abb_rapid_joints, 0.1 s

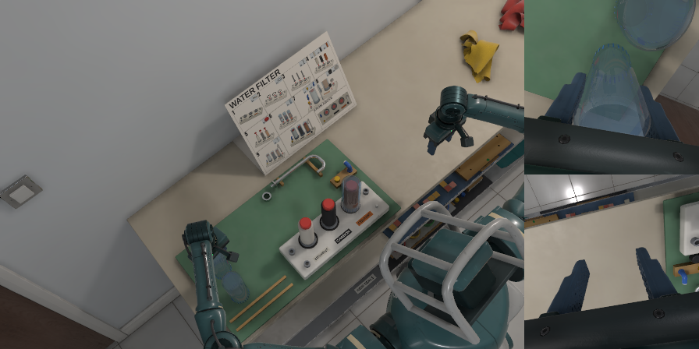R joints 103 78 -82 116 102 -107 40, 361 -360 1062, 0 0 -100, 0 100 0, 54. L joints 98 49 -98 77 95 -89 39, 544 327 975, 1 1 -100, -19 98 1, 57. Torso joints 380. Base. Camera -39 374 2393, 44 -20 -88, -62 -78 -13
T_ROB_R: MoveAbsJ [102.8,78.3,-81.6,116.4,101.8,-107.3,40.1], vmax, fine, tool0;
T_ROB_R: g_MoveTo 54.3;
T_ROB_L: MoveAbsJ [98.2,48.7,-98.1,77.1,95.0,-89.2,38.8], vmax, fine, tool0;
T_ROB_L: g_MoveTo 57.3;
Set_torso [380.4];
Set_base [0.0,0.0,0.0];

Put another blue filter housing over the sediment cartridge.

T_ROB_R: MoveAbsJ [102.7,78.3,-81.6,116.5,101.8,-107.3,40.0], vmax, fine, tool0;
T_ROB_L: MoveAbsJ [101.1,47.0,-96.6,82.0,97.1,-92.5,55.7], vmax, fine, tool0;
T_ROB_L: g_MoveTo 47.4;
Set_base [-0.1,0.2,0.0];
